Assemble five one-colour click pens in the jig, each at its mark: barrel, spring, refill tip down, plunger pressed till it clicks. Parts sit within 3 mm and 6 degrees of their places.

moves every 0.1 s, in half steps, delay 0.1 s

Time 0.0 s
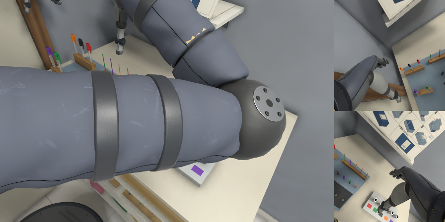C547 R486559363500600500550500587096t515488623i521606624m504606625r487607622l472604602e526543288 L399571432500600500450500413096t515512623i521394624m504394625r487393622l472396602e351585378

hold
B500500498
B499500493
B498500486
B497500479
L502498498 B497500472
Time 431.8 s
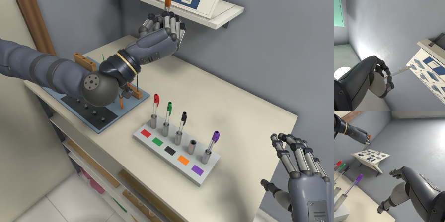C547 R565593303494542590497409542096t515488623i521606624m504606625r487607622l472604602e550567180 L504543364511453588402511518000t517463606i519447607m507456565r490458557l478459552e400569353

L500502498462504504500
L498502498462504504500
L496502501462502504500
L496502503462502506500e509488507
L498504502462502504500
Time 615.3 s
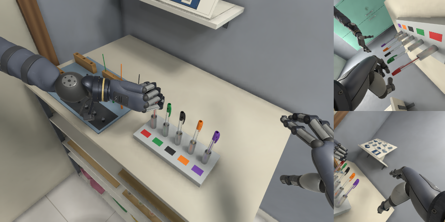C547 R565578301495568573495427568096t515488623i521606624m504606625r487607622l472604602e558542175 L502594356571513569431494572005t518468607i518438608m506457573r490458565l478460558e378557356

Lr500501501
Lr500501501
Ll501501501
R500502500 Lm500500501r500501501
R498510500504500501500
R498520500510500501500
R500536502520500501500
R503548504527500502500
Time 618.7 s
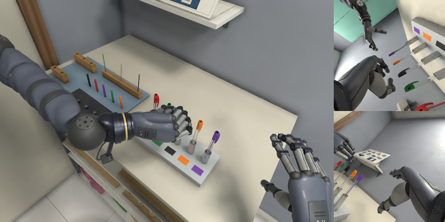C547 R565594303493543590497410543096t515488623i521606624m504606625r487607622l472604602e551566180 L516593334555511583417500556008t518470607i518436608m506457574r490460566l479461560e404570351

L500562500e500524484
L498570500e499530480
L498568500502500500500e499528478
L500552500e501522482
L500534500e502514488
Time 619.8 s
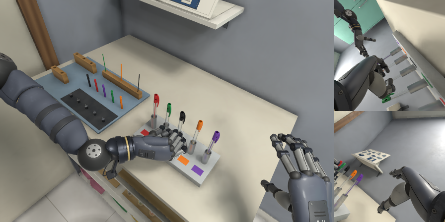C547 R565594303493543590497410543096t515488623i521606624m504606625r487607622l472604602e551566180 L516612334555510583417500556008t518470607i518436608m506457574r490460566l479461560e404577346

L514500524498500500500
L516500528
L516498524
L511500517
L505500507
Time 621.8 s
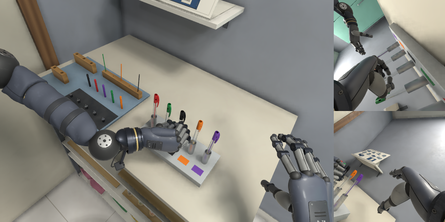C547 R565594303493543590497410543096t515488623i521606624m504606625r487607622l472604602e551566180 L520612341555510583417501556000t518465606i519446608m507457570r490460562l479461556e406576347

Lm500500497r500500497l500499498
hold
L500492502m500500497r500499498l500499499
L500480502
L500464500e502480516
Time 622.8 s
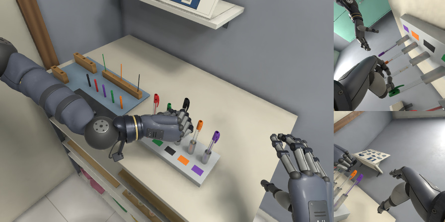C547 R565593303493543590497410543096t515488623i521606624m504606625r487607622l472604602e551566180 L520599341555510583417501556000t517464606i519446608m507456564r490458557l478458552e406571351

hold
hold
hold
L500484500
L500466500
L500440500e505466519
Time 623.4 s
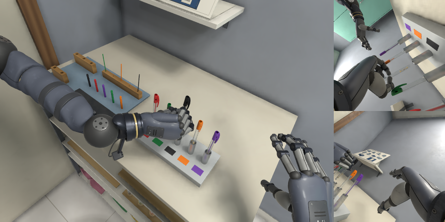C547 R565594303493543590497410543096t515488623i521606624m504606625r487607622l472604602e551566180 L520597341555510583417500556000t517464606i519446608m507456564r490458557l478458552e406570352

L498418500
L499404504502496500500
L497404507506492497500
L492424511509486491500e511478508
L488450516512482486500
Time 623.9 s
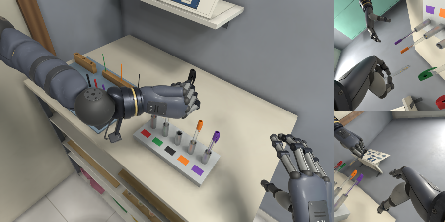C547 R565594303493543590497410543096t515488623i521606624m504606625r487607622l472604602e551566180 L520576342553508584415500553000t517464606i519446608m507456564r490458557l478458552e407560357

L492470513512484488500
L495482509509490493500
L497490505505494495500
hold
hold
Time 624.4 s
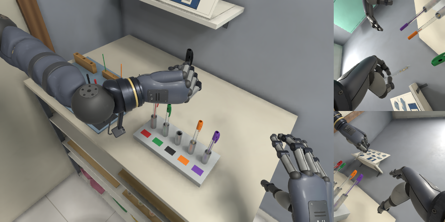C547 R565594303493543590497410543096t515488623i521606624m504606625r487607622l472604602e551566180 L517567345544497590410504544000t517464606i519446608m507456564r490458557l478458552e409560356

hold
L499370496e520432525
L496256488e539366543
L496392488e519440517
L503644504e480580475
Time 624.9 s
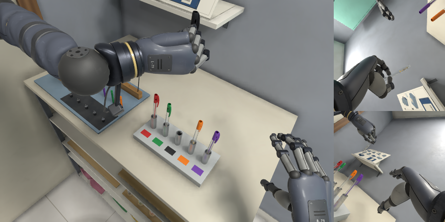C547 R565594303493543590497410543096t515488623i521606624m504606625r487607622l472604602e551566180 L517542345543496590410504543000t517464606i519446608m507456564r490458557l478458552e413547361

L502712514e466614465
L497618507
L498530500
hold
hold
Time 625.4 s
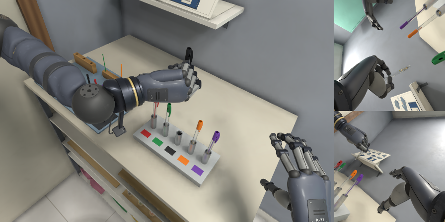C547 R565594303493543590497410543096t515488623i521606624m504606625r487607622l472604602e551566180 L517567346543496590410504543000t517464606i519446608m507456564r490458557l478458552e409560356

hold
hold
hold
hold
L500500500
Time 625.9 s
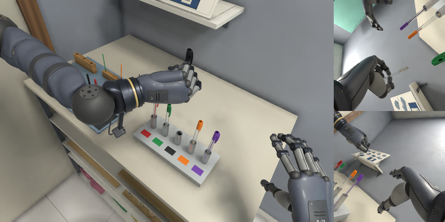C547 R565594303493543590497410543096t515488623i521606624m504606625r487607622l472604602e551566180 L517567345543497590410504543000t517464606i519446608m507456564r490458557l478458552e409560356

hold
hold
L498500502
L495500505496496501500
L491500509492492499500
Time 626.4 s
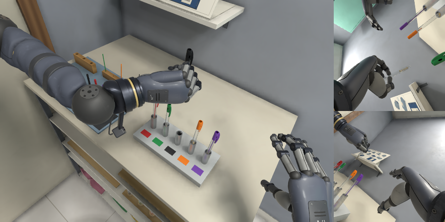C547 R565594303493543590497410543096t515488623i521606624m504606625r487607622l472604602e551566180 L517568346543497590410504543000t517464606i519446608m507456564r490458557l478458552e409560356

L488500516486486498500
L483500523482482499500
L478500528478476499500
L476502532475474498500
L476502532473472498500
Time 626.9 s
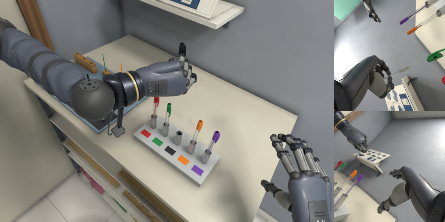C547 R565594303493543590497410543096t515488623i521606624m504606625r487607622l472604602e551566180 L512568351528512595404511527000t517464606i519446608m507456564r490458557l478458552e409563355

L474500532473472498500
L474498532475472498500e506500499
L477500534475472498500e506496501
L477500536473472498500
L475502536473474498500
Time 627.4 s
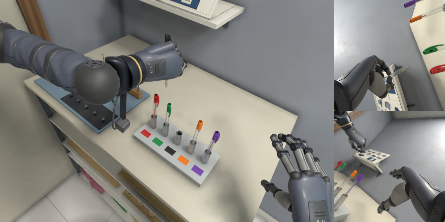C547 R565593303493543590497410543096t515488623i521606624m504606625r487607622l472604602e551566180 L506569360506532595401516501000t517464606i519446608m507456564r490458557l478458552e410563355

L475500536473474498500t502497499i501504497r500499500
L475500536473472498500
L475500536475472498500
L475502536475472498500
L475502536474474500500
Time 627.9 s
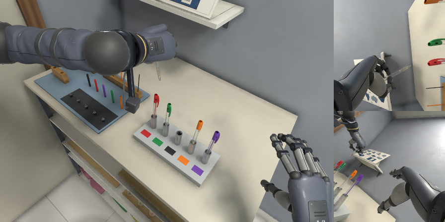C547 R565594303493543590497410543096t515488623i521606624m504606625r487607622l472604602e551566180 L497571370483556581406514470000t519465607i519447608m507456564r490458557l478458552e411564354

L473502538473474498500
L472500541475472498500
L470504543475472498500
L470506543473474498500
L468508545475472498500e495492507
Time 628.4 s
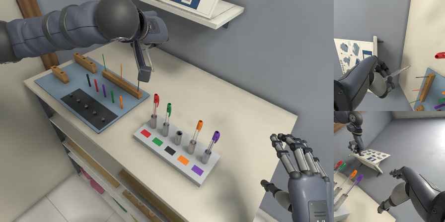C547 R565593303493543590497410543096t515488623i521606624m504606625r487607622l472604602e551566180 L490572379467572561415506447000t519465607i519447608m507456564r490458557l478458552e412563354

L468508543485472492500
L468508541494470485500
L467510539497468482500
L468510541499468482500
L466514543500470484500
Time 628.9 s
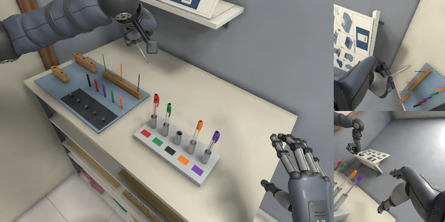C547 R565593303493543590497410543096t515488623i521606624m504606625r487607622l472604602e551566180 L482575389462583541433505426000t519465607i519447608m507456564r490458557l478458552e409564355

L464516544500470484500
L462516546499468482500
L462516546499468482500
L462514546500470484500
L462516544500470484500
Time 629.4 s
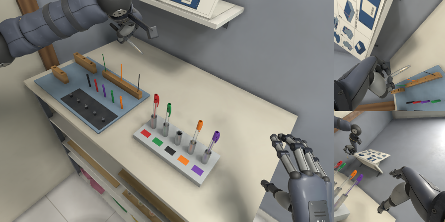C547 R565594303493543590497410543096t515488623i521606624m504606625r487607622l472604602e551566180 L471580402466590528462514409000t519465607i519447608m507456564r490458557l478458552e403567353

L462516544499470482500e484502500
L462516546497470482500
L462516546497470482500
L462516544500470484500
L462516544500468484500
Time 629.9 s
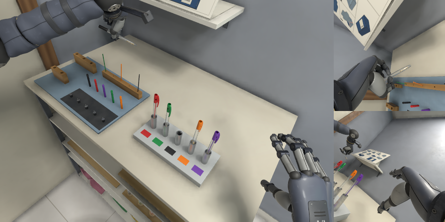C547 R565593303493543590497410543096t515488623i521606624m504606625r487607622l472604602e551566180 L463584413474595518488516402000t519465607i519447608m507456564r490458557l478458552e400568353

L462514544499468482500
L464516544499470482500
L462516544498470484500
L462516542498470484500
L462516542500470484500
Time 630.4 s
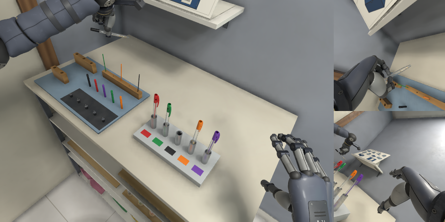C547 R565593303493543590497410543096t515488623i521606624m504606625r487607622l472604602e551566180 L453588424485598511519513403000t519465607i519447608m507456564r490458557l478458552e400568353

L462516542500470484500
L464514542500470484500
L467514539500470484500
L470516533499470482500t500496498i500503499e505488507
L476516526499472482500
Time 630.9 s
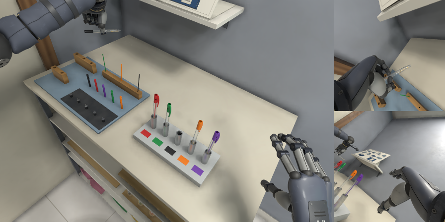C547 R565593303493543590497410543096t515488623i521606624m504606625r487607622l472604602e551566180 L444592436498600507547507412000t519465607i519447608m507456564r490458557l478458552e402567354

L479520521500472486500
L477544526499482490500
L476572530499492496500
L481588523
L491586509
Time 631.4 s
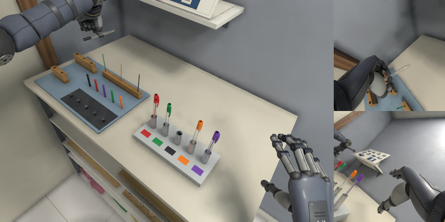C547 R565594303493543590497410543096t515488623i521606624m504606625r487607622l472604602e551566180 L438603443508599506563499423000t518464606i519446609m507456564r490458557l478458552e404566354

L498566500
L500542498
L500520498
hold
hold
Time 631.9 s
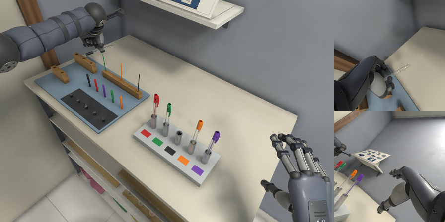C547 R565594303493543590497410543096t515488623i521606624m504606625r487607622l472604602e551566180 L437618444508599506563500423000t518464606i519446609m507456564r490458557l478458552e406569352

hold
hold
hold
hold
L500498500
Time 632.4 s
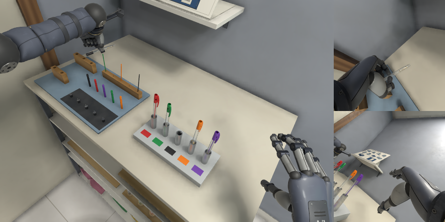C547 R565594303493543590497410543096t515488623i521606624m504606625r487607622l472604602e551566180 L437618444508599506563500423000t518464606i519446609m507456564r490458557l478458552e406569352

hold
hold
hold
L499504496505502493500i501504497
L499510494510504486500
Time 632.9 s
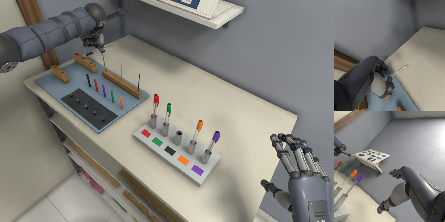C547 R565594303493543590497410543096t515488623i521606624m504606625r487607622l472604602e551566180 L437618444508599506563500423000t518464606i519446609m507456564r490458557l478458552e406569352

L497514494513502482500
L495510497515502480500
L493502495520500473500
L491492493529500461500e425538460
L484482488541500447500
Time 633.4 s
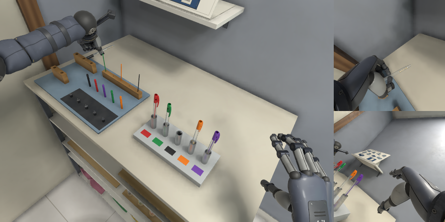C547 R565594303493543590497410543096t515488623i521606624m504606625r487607622l472604602e551566180 L437620443525595519562499422000t518464606i519447608m507456564r490458557l478458552e395577346

L477474483548500438500
L473474480551500434500
L472476478553500432500
L470486476551500432500
L470496476547500436500
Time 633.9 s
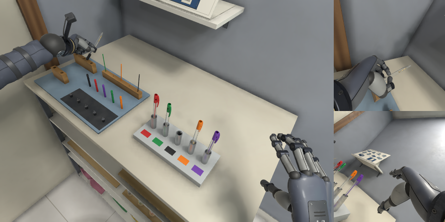C547 R565593303493543590497410543096t515488623i521606624m504606625r487607622l472604602e551566180 L433612440568553551561498421000t518464606i519447608m507456564r490458557l478458552e375591326

L473502480541498447500
L479508483531498461500
L491508491517500479500
hold
L500500500500498498500
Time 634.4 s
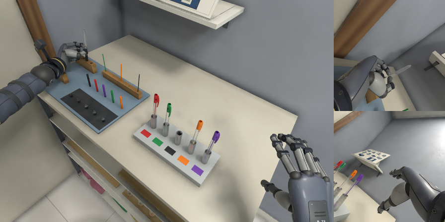C547 R565594303493543590497410543096t515488623i521606624m504606625r487607622l472604602e551566180 L427610436580504560560498420000t518464606i519447608m507456564r490458557l478458552e385601311

hold
L502500500500500500500
hold
L500500500
hold
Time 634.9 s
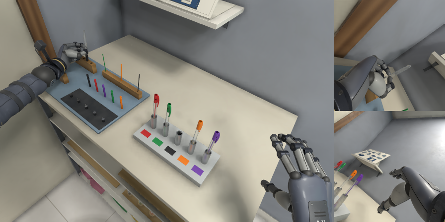C547 R565594303493543590497410543096t515488623i521606624m504606625r487607622l472604602e551566180 L427610436580503561561498420000t518464606i519447608m507456564r490458557l478458552e386601311

hold
hold
hold
hold
hold
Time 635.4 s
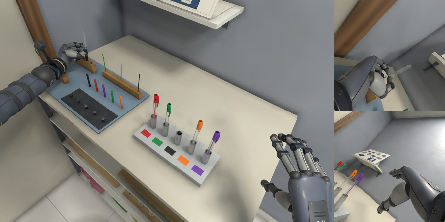C547 R565594303493543590497410543096t515488623i521606624m504606625r487607622l472604602e551566180 L427610436580503561561498420000t518464606i519447608m507456564r490458557l478458552e386601311

hold
hold
hold
hold
hold
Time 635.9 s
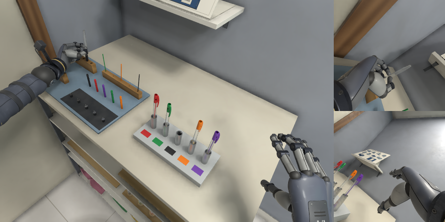C547 R565593303493543590497410543096t515488623i521606624m504606625r487607622l472604602e551566180 L427610436580503561561498420000t518464606i519447608m507456564r490458557l478458552e386601311

hold
hold
hold
hold
hold
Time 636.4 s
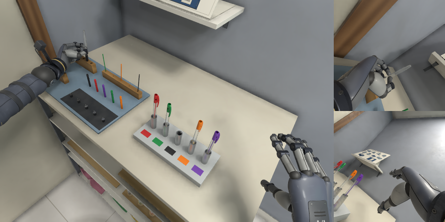C547 R565593303493543590497410543096t515488623i521606624m504606625r487607622l472604602e551566180 L427610436580503561561498420000t518464606i519447608m507456564r490458557l478458552e386601311

hold
hold
hold
L498500500
L498500498502500498500
L498500498501500496500
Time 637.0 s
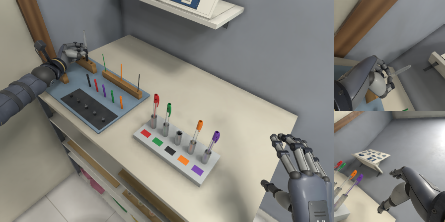C547 R565594303493543590497410543096t515488623i521606624m504606625r487607622l472604602e551566180 L427610436580503560561498420000t518464606i519447608m507456564r490458557l478458552e386601311

L498502498501500496500
L498500500501500496500
L498500500501500496500
hold
L498500498502500498500
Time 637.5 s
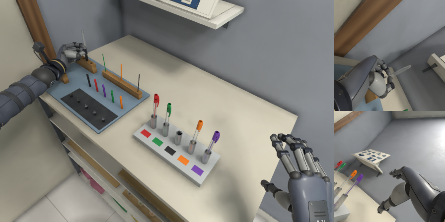C547 R565593303493543590497410543096t515488623i521606624m504606625r487607622l472604602e551566180 L426610436580499561560497420000t518464606i519447608m507456564r490458557l478458552e386601311

L498500498501500496500
L498500498501500496500
L498500500501500496500
hold
L498500498501500496500
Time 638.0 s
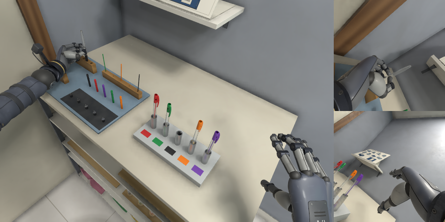C547 R565593303493543590497410543096t515488623i521606624m504606625r487607622l472604602e551566180 L426610436580496560560496420000t518464606i519447608m507456564r490458557l478458552e387602310

hold
L498500498502500498500
L498500500502500498500
L500498500
L500494500
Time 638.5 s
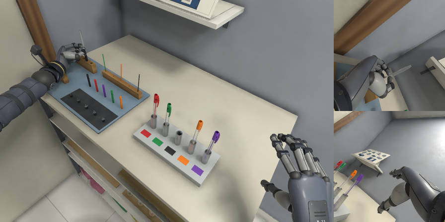C547 R565593303493543590497410543096t515488623i521606624m504606625r487607622l472604602e551566180 L425610435579493560560495420000t518464606i519447608m507456564r490458557l478458552e387602310

L500490500
L500490500
L500488500
L500486500
hold
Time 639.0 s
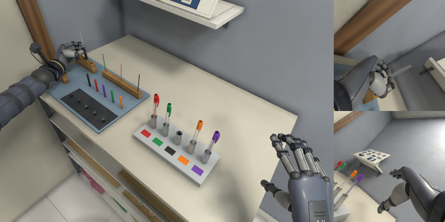C547 R565593303493543590497410543096t515488623i521606624m504606625r487607622l472604602e551566180 L426608435579493560560495420000t518464606i519447608m507456564r490458557l478458552e387602310

hold
hold
L500496500
L500492500
L500488500
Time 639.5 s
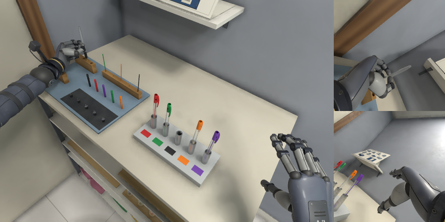C547 R565594303493543590497410543096t515488623i521606624m504606625r487607622l472604602e551566180 L426606435579493560560495420000t518464606i519447608m507456564r490458557l478458552e386602310

L500488500
L500486500
L500486500
L500482500
L500478498
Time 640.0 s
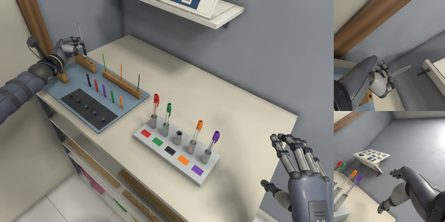C547 R565594303493543590497410543096t515488623i521606624m504606625r487607622l472604602e551566180 L426602435579493560560495420000t518464606i519447608m507456564r490458557l478458552e385601310

L500472500
L500472500
L500482500
L500494500
hold
